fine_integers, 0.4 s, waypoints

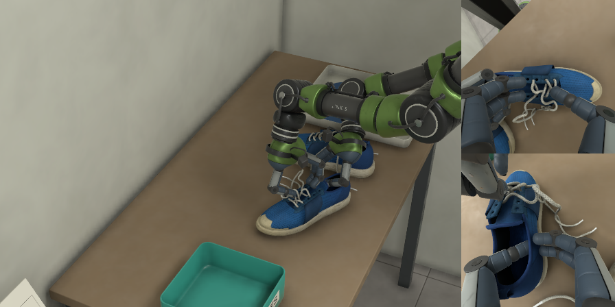R 498 37 50, 36 55 -75, 82 -57 -2, 2, tips 0 -14 126, 12 2 127, -12 8 130. L 503 125 92, -38 -8 -92, 57 77 -31, 34, tips 0 26 129, 12 -25 131, -12 -25 131. Base. Camera 23 1438 1213, 37 -72 -59, -89 -45 -1
49800,3662,5045,-23513,-12260,-8797,169,0,-1409,12638,1151,162,12659,-1152,778,12973,50307,12500,9238,-9254,-26252,2998,3395,0,2614,12942,1152,-2483,13063,-1151,-2499,13060,0,0,0

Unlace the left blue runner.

49566,3653,4104,-23522,-12390,-9155,0,0,-16,11814,1152,-457,12369,-1152,-430,12260,51025,12179,11891,-9070,-26864,4190,3442,0,2663,12956,1152,-2465,13056,-1151,-2474,13034,18,15,3
